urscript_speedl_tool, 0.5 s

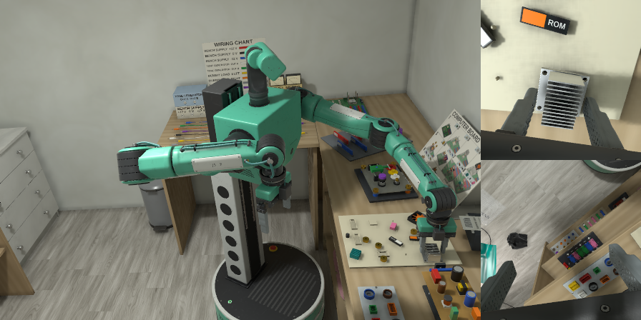R 20 727 899, 0 100 0, 56 0 83, 110. L 541 1042 1040, 1 100 0, 99 -1 -15, 55. Base. Camera 1085, -6 51 86, 99 11 0

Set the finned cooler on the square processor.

speedl(in_tool([0.000, 0.000, 0.000, 0.00, 0.00, 0.00]), a=5) # right
rq_move(0) # right
speedl(in_tool([-0.001, 0.000, 0.004, 0.00, 0.00, 0.00]), a=5) # left
rq_move(179) # left
set_base([0.000, 0.000, 0.000])
